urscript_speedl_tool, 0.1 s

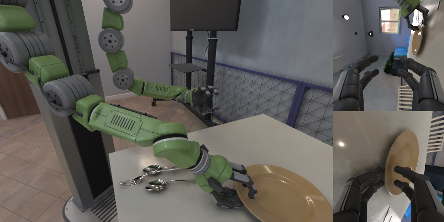R 181 402 325, 72 69 1, 69 -72 2, 25, tips 18 -21 146, 18 21 147, -18 21 147, -18 -19 146. L 173 273 649, 41 -20 -89, 8 98 -18, 46, tips 18 31 146, 18 -30 147, -18 -30 147, -18 30 147. Camera 428, -2 43 90, 100 4 0

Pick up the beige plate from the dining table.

speedl(in_tool([0.000, 0.031, 0.023, 0.00, 0.00, 0.00]), a=5) # right
rq_move(203) # right
set_thumb([0.000, 0.000, 0.000]) # right
set_index([0.000, 0.000, 0.000]) # right
set_middle([0.000, 0.000, 0.000]) # right
set_ring([0.000, 0.000, 0.000]) # right
speedl(in_tool([0.000, 0.000, 0.000, 0.00, 0.00, 0.00]), a=5) # left
rq_move(162) # left
set_thumb([0.000, 0.000, 0.000]) # left
set_index([0.000, 0.000, 0.000]) # left
set_middle([0.000, 0.000, 0.000]) # left
set_ring([0.000, 0.000, 0.000]) # left
